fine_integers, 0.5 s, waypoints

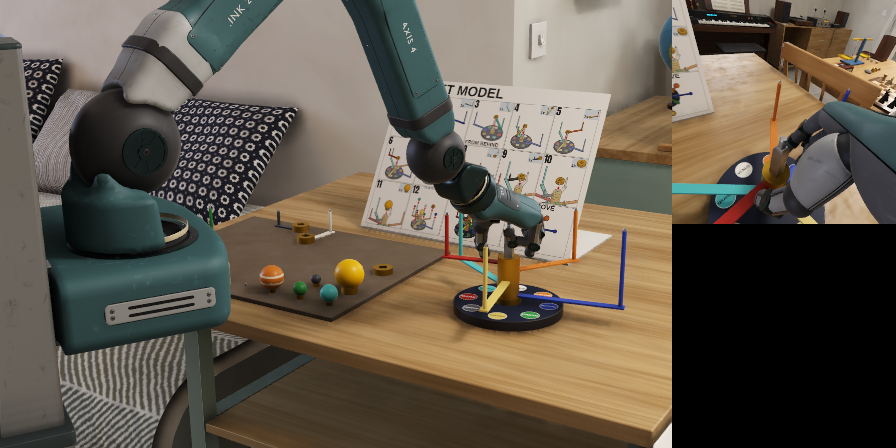R 625 116 917, 22 46 -86, 90 -44 0, 31, tips 15 15 124, 15 79 125, 7 44 73. Base. Camera -169 -1032 1372, 40 87 -29, 91 -42 -3
62476,11633,91709,-23615,-14737,-6472,3140,1490,1470,12432,1492,7869,12533,665,4351,7343,0,0,0

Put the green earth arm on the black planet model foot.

61035,13790,98833,-23196,-15736,-5798,3098,1473,1484,12432,1493,7887,12546,666,4355,7360,2,0,-1
